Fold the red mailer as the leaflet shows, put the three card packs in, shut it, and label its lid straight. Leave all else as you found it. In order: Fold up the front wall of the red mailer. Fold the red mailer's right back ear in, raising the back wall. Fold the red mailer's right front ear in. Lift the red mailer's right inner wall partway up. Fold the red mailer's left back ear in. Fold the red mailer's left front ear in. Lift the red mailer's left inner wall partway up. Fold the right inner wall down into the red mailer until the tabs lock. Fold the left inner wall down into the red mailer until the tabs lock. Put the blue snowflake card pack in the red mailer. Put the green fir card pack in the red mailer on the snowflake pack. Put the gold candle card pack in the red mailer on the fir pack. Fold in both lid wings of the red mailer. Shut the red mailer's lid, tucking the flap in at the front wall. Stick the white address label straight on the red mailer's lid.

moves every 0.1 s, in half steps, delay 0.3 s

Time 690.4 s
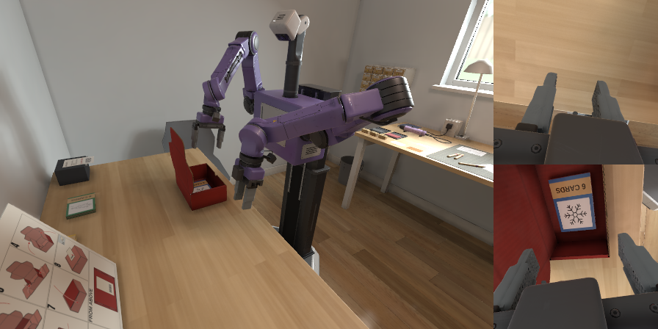C527 R463596469485598491586517548094e501503542 L500612400485598491451500587044e586530397

B500500538
R501500498 B500500544
L501500498 B500500550
B500500555
B500500561
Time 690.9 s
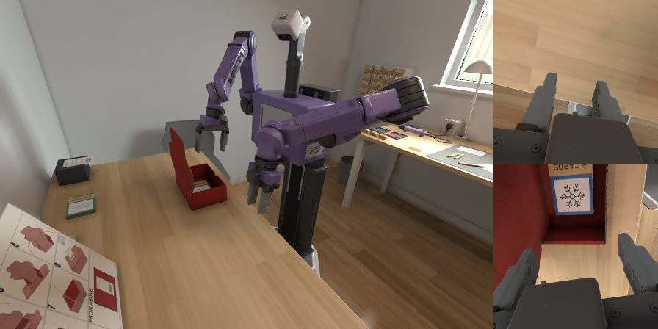C527 R469596459486598490581517557094e499503537 L512612394486598490443500582044e597530400

B500500566
B500500571
L502500501 B500500575
B500500579
B500500582
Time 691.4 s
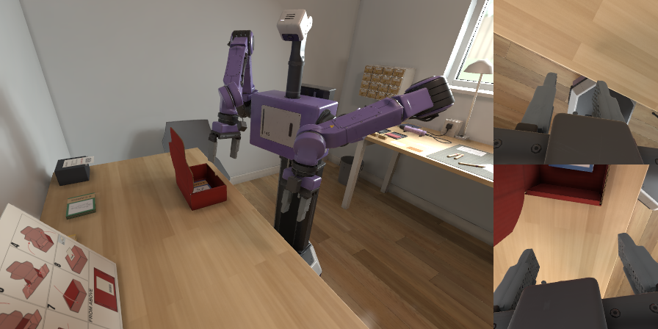C527 R483596442488598487567517572094e496503524 L539612387489598487427500568044e620530410

B500500585
R502498501 L502498501 B500500587
B500500588
B500500590
R500500500 B500500591
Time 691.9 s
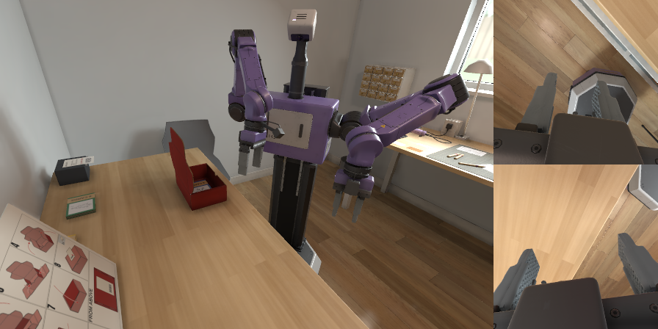C527 R508596423493599484543517588094e497503506 L578613387493598484410500544044e648530431

B500500591
B500500589
R500500500 B500500588
B500500587
B500500585
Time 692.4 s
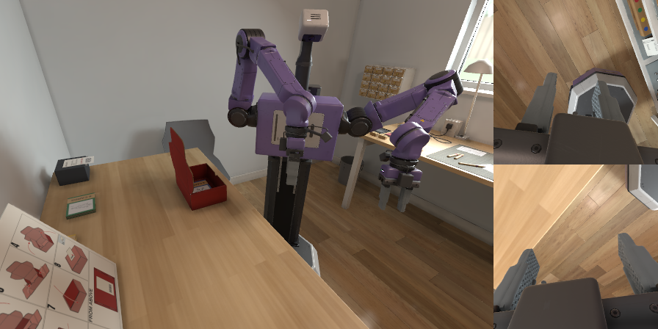C527 R541596412498599483513517598094e504503487 L618612400498598483401500514044e671530464

B500500582
B500500578
B500500574
L498500499 B500500570
B500500566
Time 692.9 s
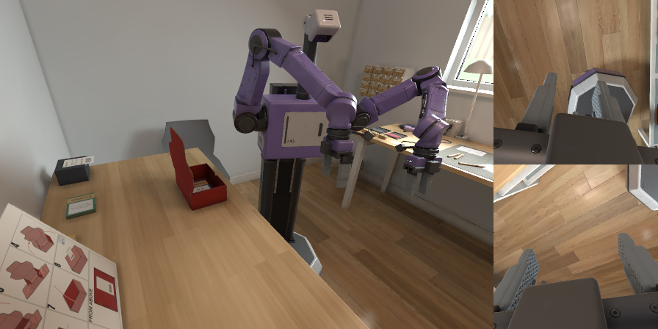C527 R570596411503599483486517598094e515503472 L648612420503598483401500486044e682530500

B500500560
B500500554
R497500500 B500500548
B500500543
L498500499 B500500536
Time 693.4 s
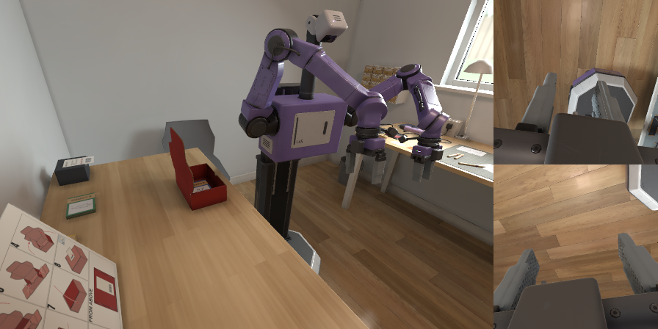C527 R596596417507598484463517591094e528503463 L669612445507598484407500462044e682530530

R498500499 B500500530
B500500522
B500500516
R497500498 L497500498 B500500508
B497500503
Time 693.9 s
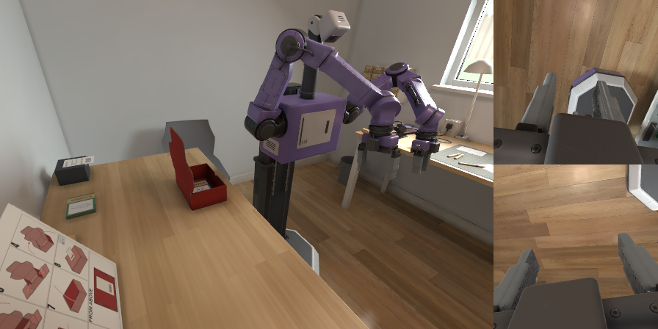C527 R611596424509598485449517584094e536503459 L679612462509598485414500449044e679530548

B487500500
B473500500
B458500500
L496492509 B447500500
B439500500
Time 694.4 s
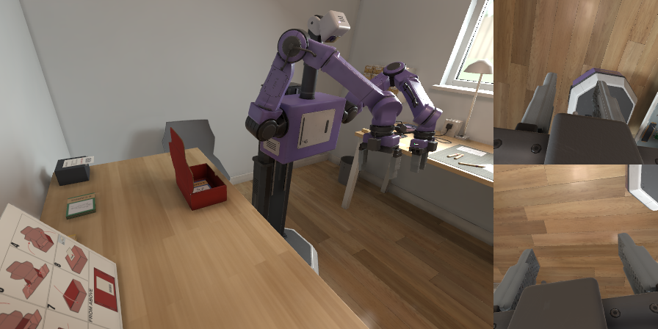C527 R611597426509599486447517583094e537503459 L678613466509599486415500447044e677530553

B436500501
B435500501
B439500501
B446500500
B457500500
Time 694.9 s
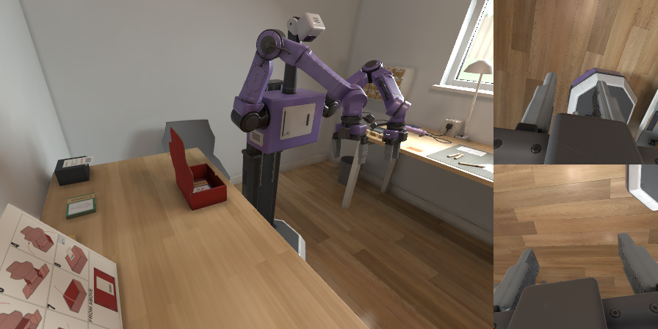C527 R595596451510598485447517583094e522503482 L662612492510598486415500447044e663530575

B470500500
B485500500
B496500497
B501500490
B501500479
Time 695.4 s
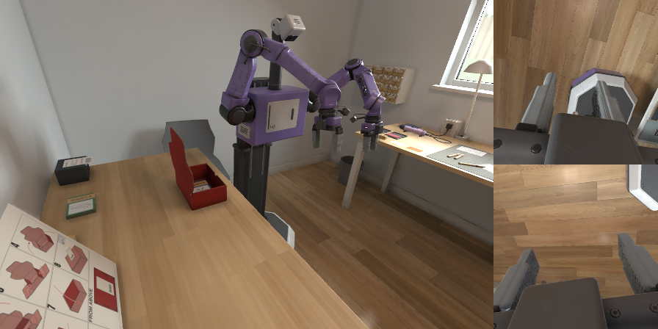C527 R583596471510598485447518583094e509503503 L650612511510598485416500446044e649530597

L498500499 B500500468
L496498499 B499500458
R497498500 B500500450
R498500499 B500500442
B500500434
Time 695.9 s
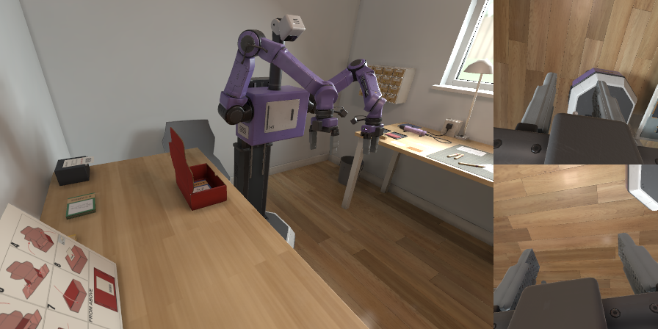C527 R577596467508598485453517586094e505503505 L647612503509598485412500452044e650530592

R498500499500502500500 L498500499 B500500428
B500500423
B500500419
R498500499 L498500499 B500500416
B500500414
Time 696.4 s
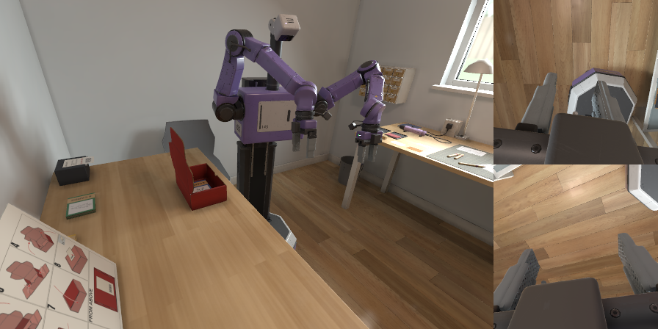C527 R554596459505598483474517595094e493503512 L630612478505598483404500473044e653530565

B500500414
B500500414
B500500417
B500500420
B500500425
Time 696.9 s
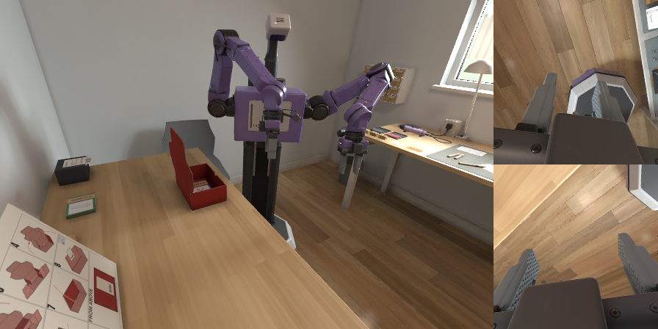C527 R522596456500598483503517598094e480503525 L600613452500599483400500503044e648529529

B500500431
B500500438
B500500446
B500500454
L502500501 B500500464
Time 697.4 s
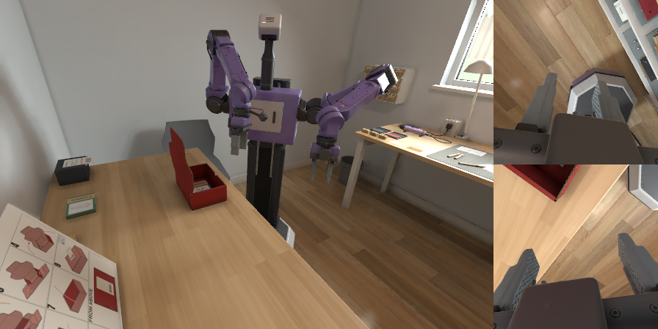C527 R493596462495598483530517594094e471503540 L567612437495599483404501529044e634529497

R503500500 B500500474
L504500501 B500500484
R503500500500498500500
R503500500
hold
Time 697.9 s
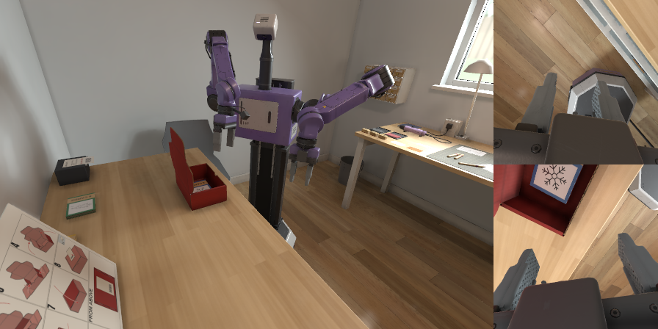C527 R480596468493598484542517589094e468503549 L550612434493599484409501542044e622529482

hold
hold
R495502506500498500460
R467514537501492506460e475492526
R433528575499482512460e431488548
R408540606500476517500e387492567
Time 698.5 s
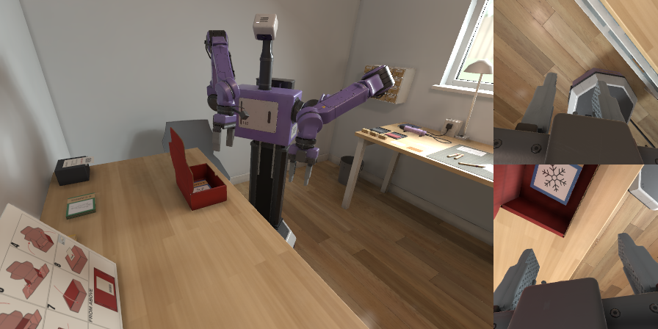C527 R480596469493598484542517589094e468503550 L549612433493598484410500543044e622530481

R401536618500472517500e351506578
R412490606501474516474e324532590
R426434587500478513500e310558602
R436386572500482513500e318582605
R435366569500484513500e341598598
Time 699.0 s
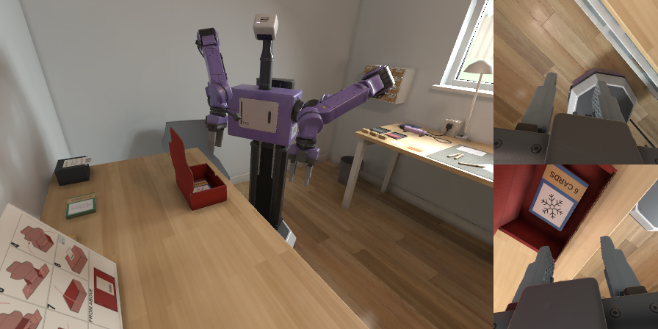C527 R468601482488598483530520593054e453501559 L550613434493598484410500543044e622530481

R429364574499484514500e366608587
R424370581499482514500e390612580
R416380587501480516500e409616571
R409392594502478517500e426618565
R393412595501476518500e438624559
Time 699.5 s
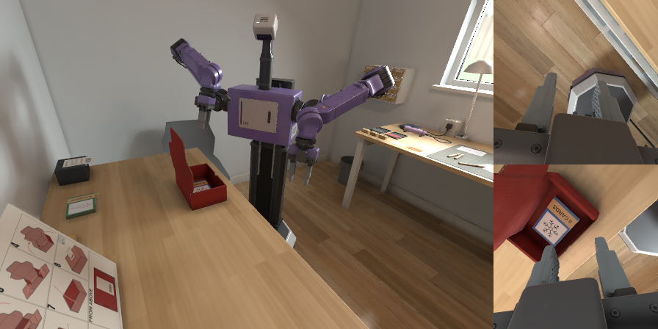C527 R454583498483596480515523596044e419517579 L549612434493598484410500543044e622530481

R379434587502472521500e449626554
R362468563500470523500e454636541
R349502537500468523500e466638532
R344538507502470521500e477632528
R348564485503474520500
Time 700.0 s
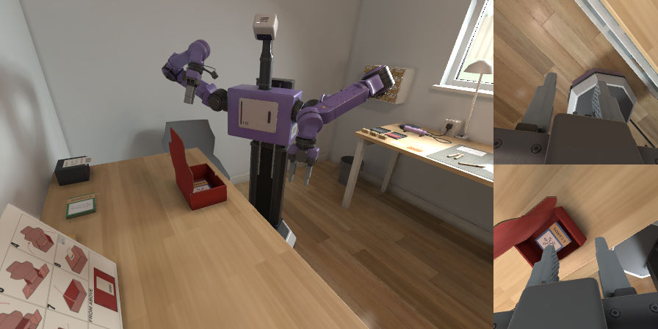C527 R436563516476594476497524597044e403541593 L550612433493598484410500543044e622530481

R362588471501476518500
R378606463501478518500
R397622454500480517500
R412632451499482514500
R430642450500484513500
